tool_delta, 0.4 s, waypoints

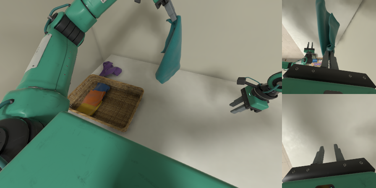R 469 452 261, -13 99 6, 37 -1 93, 32. L 143 146 540, 62 78 -8, 32 -16 93, 5. Base. Head 22 52. Camera 623, 0 79 61, 100 0 0

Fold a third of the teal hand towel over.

R501500500 L445480505500488499495 B500500500
